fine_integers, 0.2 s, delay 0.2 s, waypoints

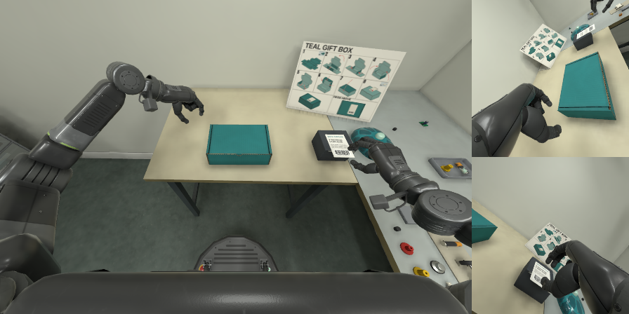R 381 -376 148, 62 4 -79, 78 6 62, 28, tips 16 27 123, 23 70 125, 6 69 124, -10 40 65, -21 39 59. L 539 154 171, 11 -12 -99, -51 84 -16, 27, tips 15 -17 125, 15 -76 125, 7 -44 75, -10 -40 66, -21 -39 60. Base. Head 0 52. Camera 91 -1 556, 57 0 -82, 0 -100 0
38103,-37619,14782,17750,19113,6587,2818,1556,2660,12327,2312,7008,12466,634,6949,12427,-1035,4012,6544,-2123,3924,5910,53911,15415,17133,-8313,29455,-2293,2735,1467,-1744,12478,1510,-7594,12546,660,-4363,7453,-982,-4012,6623,-2132,-3931,5982,0,0,0,17,9084

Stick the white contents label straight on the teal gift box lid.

36826,-40051,14785,17922,18004,6814,3219,1489,2300,12477,2388,7034,12571,634,7070,12604,-985,4006,6585,-2137,3895,5954,52732,16423,17318,-9294,29331,-2581,2764,1432,-1790,12437,1547,-7615,12530,661,-4366,7466,-985,-4013,6675,-2114,-3934,5997,13,2,1,29,9053
